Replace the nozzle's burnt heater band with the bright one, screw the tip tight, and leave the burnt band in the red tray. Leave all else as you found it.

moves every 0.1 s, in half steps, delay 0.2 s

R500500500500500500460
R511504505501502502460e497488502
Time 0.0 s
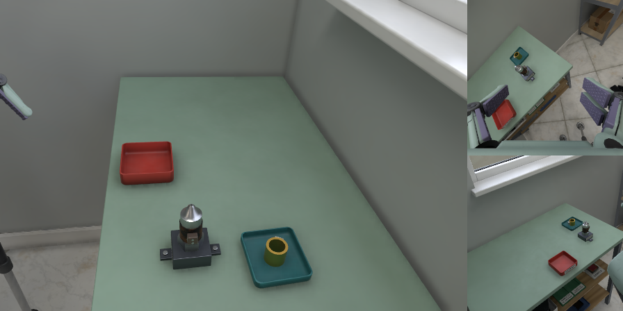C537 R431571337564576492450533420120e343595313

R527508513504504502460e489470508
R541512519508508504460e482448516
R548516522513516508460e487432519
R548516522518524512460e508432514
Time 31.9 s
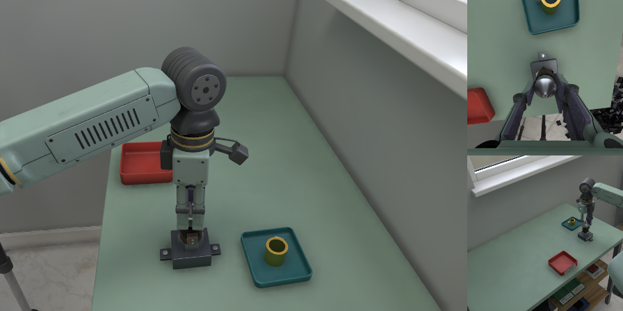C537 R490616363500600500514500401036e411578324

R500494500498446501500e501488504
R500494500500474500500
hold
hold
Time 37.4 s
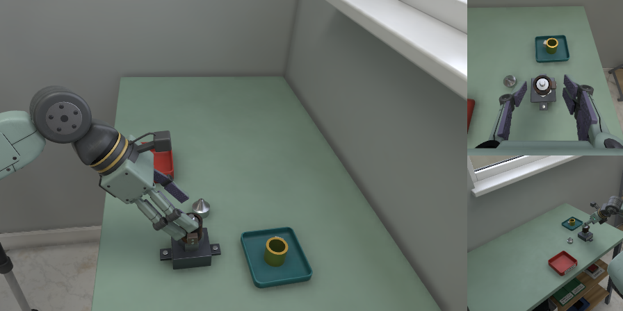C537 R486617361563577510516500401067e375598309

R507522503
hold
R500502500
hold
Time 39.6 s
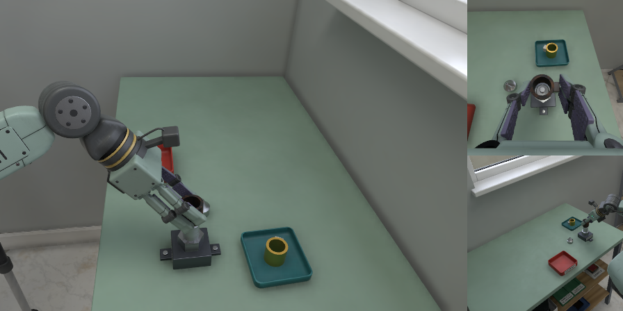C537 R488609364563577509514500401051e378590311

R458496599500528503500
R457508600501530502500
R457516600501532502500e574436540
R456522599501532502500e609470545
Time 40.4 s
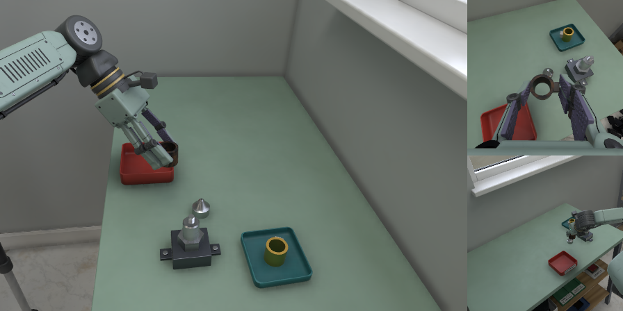C537 R471610402561578484475500403051e411568328

R465534577499524498500e585464604
R470532564502518499500e579502586
R478532551502512499500e564512567
R484530536
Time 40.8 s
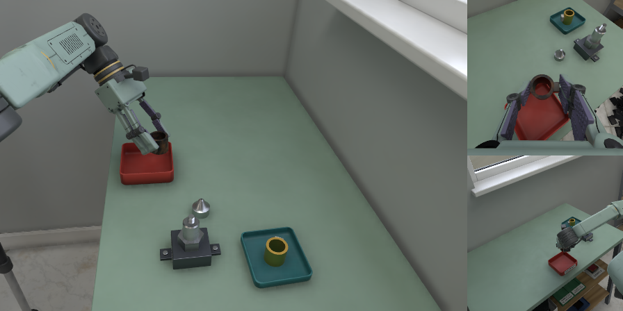C537 R464617418558576473458499409051e426562345

R491522521500502500500
hold
hold
hold
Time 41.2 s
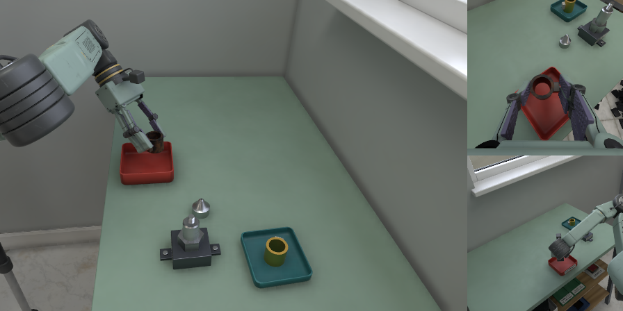C537 R460623427557576469453500412051e436563357

hold
hold
R497518500
R494538502
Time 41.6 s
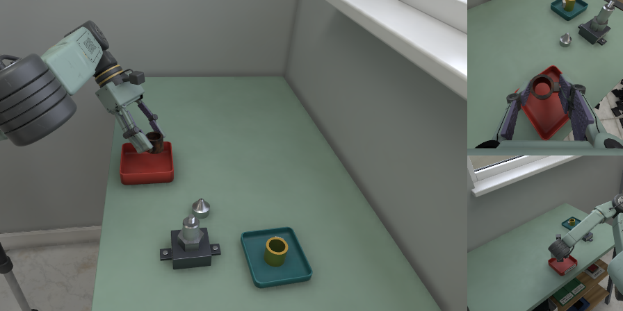C537 R460623427557576470453500412051e436563356

R496548501
R497546500
R500536500
R498526501
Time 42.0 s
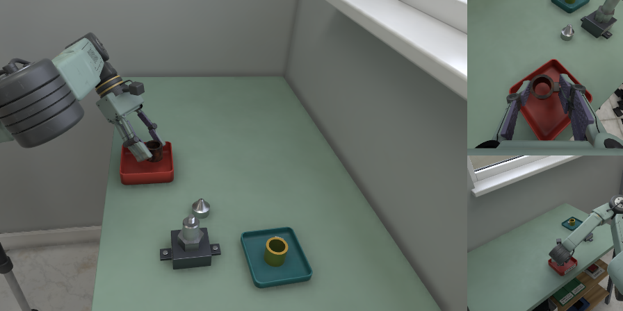C537 R460631427557576470453500412051e438565358

R498516501
hold
hold
R500502500501500502511
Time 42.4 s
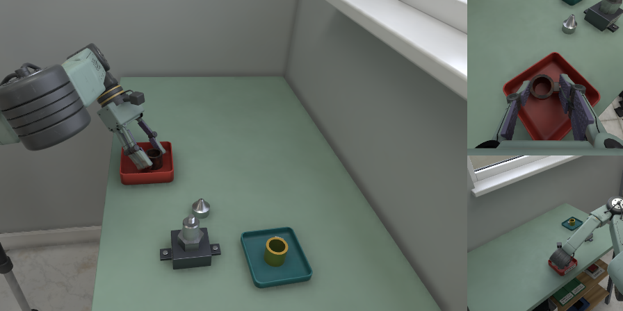C537 R459635427557576470453500412051e440567359

hold
hold
hold
R500496500
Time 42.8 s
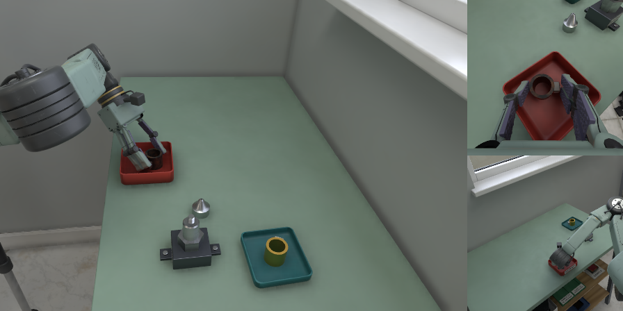C537 R459636427557577470453500412061e440567359

R500478500
R502458499
R502442496
R510434490
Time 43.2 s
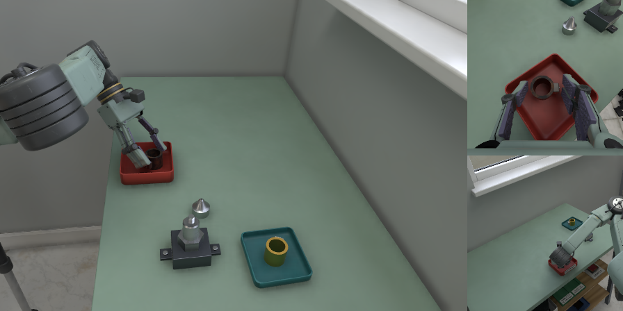C537 R460633427557577470453500412062e439566358

R532438469499498498500
R554448448499496498500
R570462432500492497500
R576474425500490497500
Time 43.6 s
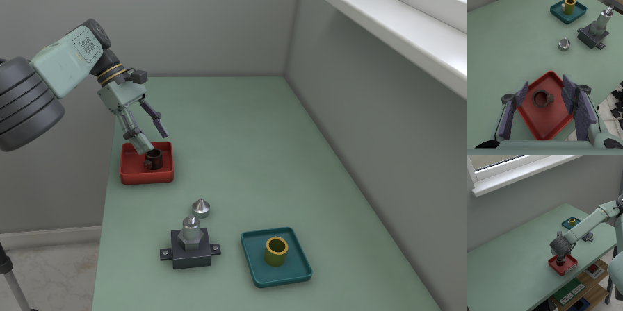C537 R464620423557576470454500411062e434563353

R580484423498490497500
R583488420498490497500
R581494421499490496500
R583496420499488496500
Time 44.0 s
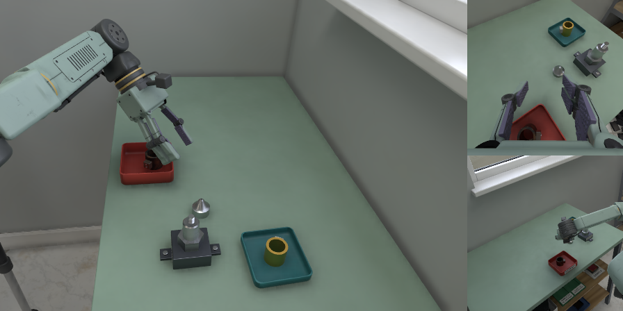C537 R482614405560576475461500408062e420570334

R584500422499488496500
R583504423499488496500
R583508423498490497500
R584512422498490497500
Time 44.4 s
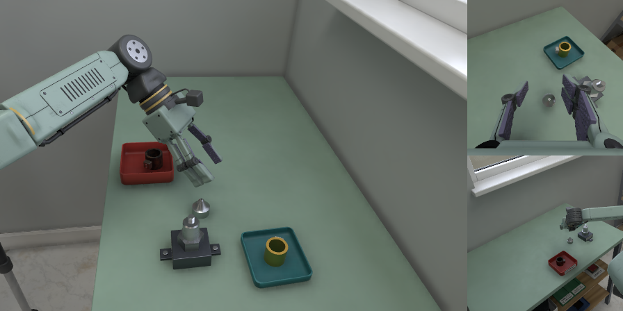C537 R499614389564574480469501405062e412578325

R577514429499490496500
R574518432499490496500
R562520445499492496500
R553522457
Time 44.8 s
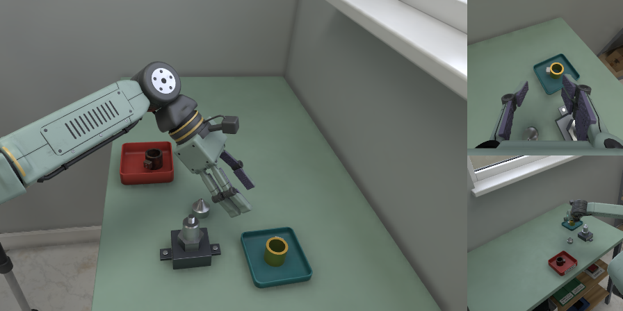C537 R514616374566573483475500403062e410583322

R540524471
R527524483
R514516492499498498500
hold
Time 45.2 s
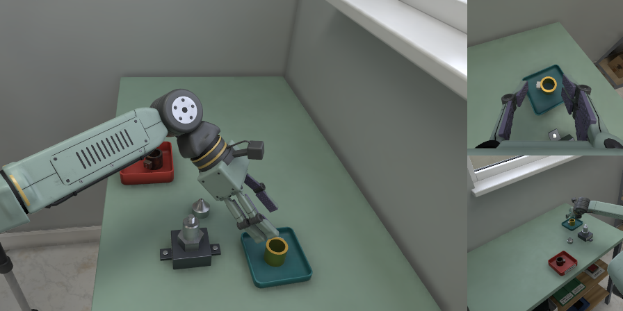C537 R524621365567572484477500403062e411590321

R501502502500500500500
hold
hold
hold
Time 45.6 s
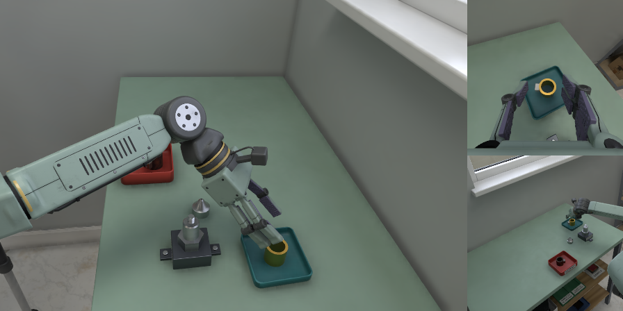C537 R525622365568572485478500402062e411590321

R504518499
R509538499
R515552497
R514550495
R512542496
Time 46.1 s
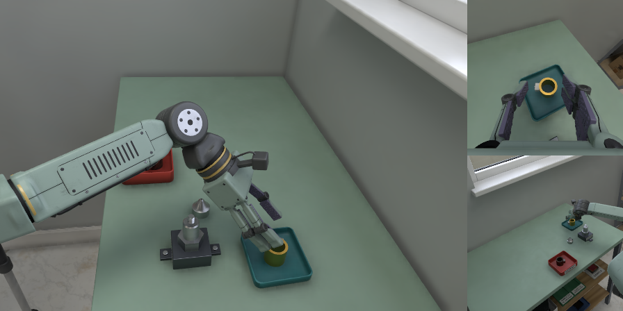C537 R526626365568572485478500402062e412592321

R509532499
R504516499
hold
hold
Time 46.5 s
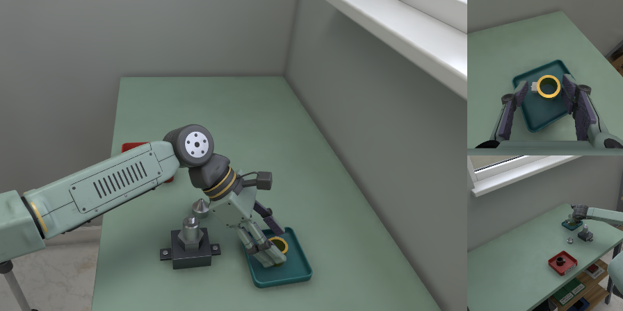C537 R529635364568572485478500402062e414597321

hold
hold
R501500502500500500460
R501500502500500500460
R500500500500500500460
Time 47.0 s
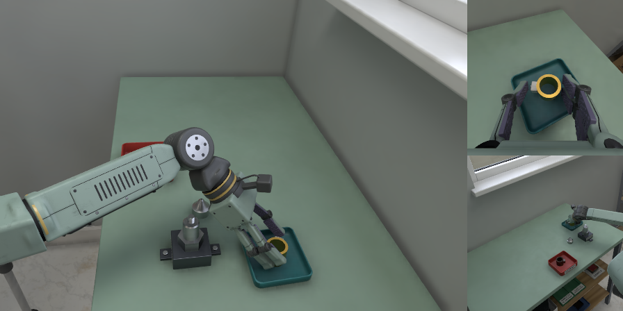C537 R528635364568572485478500402061e414597321

R499500498500500500460
R500500500500500500490
R500500500500500500490
R500500500500500500490
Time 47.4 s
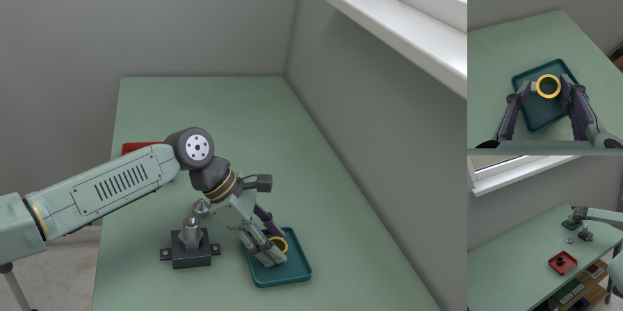C537 R528635364568572485478500402051e414597321

hold
R500490500
R500470500
R488446501
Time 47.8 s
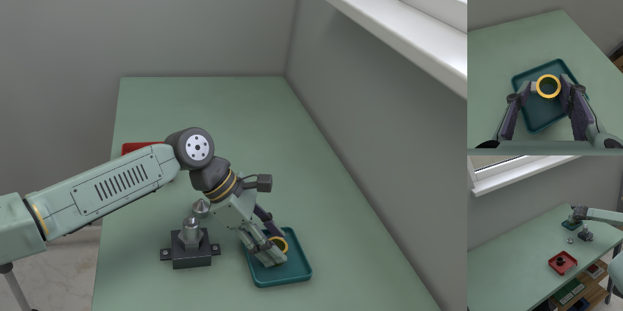C537 R528635364568572485478500402051e414597321

R467424502500502500500
R442420502500504500500
R424424501500504500500
R412436502500504500500
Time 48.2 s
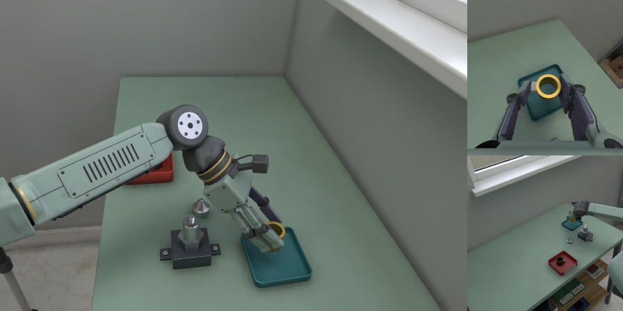C537 R522621365568572484477500403051e409590320

R404442500500506500500
R404452500501506502500
R410464501
R421482500501504502500
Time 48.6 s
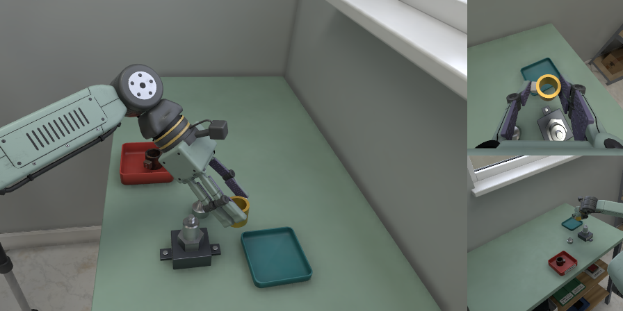C537 R503609365567571481473500404051e397583316

R436502500
R456516500
R478524501
R496522501
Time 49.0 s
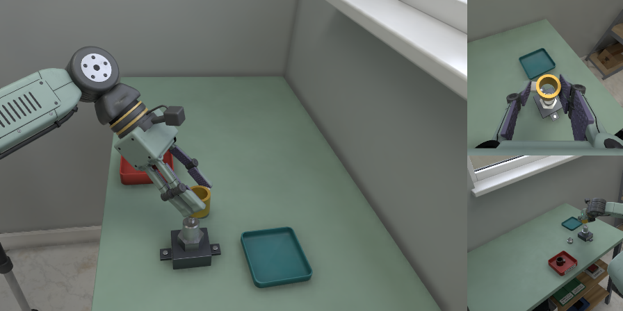C537 R490607365567572481472500404051e388582314

hold
hold
hold
hold
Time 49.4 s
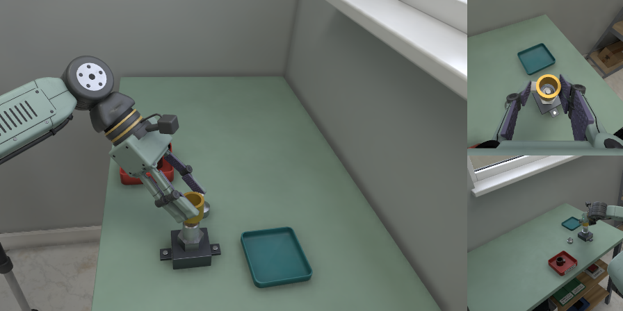C537 R489611365567572481472500404051e387584313

hold
R499502498
R499508498
R499512498
R500512500
R500510500
R498510501
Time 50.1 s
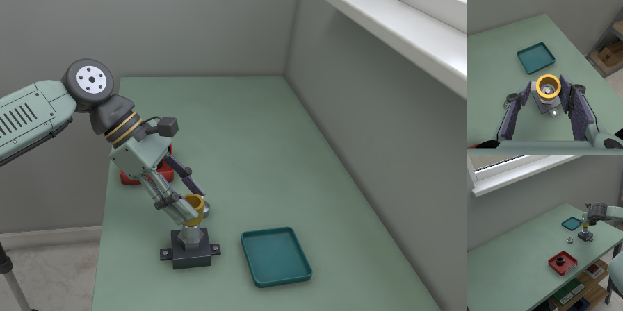C537 R489612365567572481472500404051e386585313

R497512500
R499512498
R500512500
R500512500
